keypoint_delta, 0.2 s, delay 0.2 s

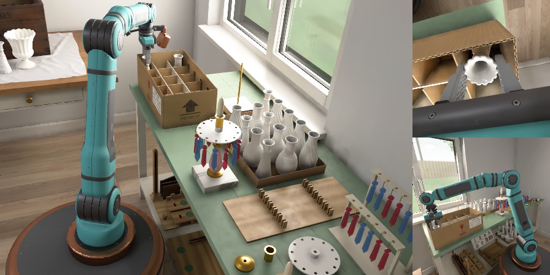R -237 812 1888, 0 100 0, -36 0 93, 42. Base. Camera 962, 3 55 83, 100 -6 0

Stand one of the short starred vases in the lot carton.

R501505500504499488495499512
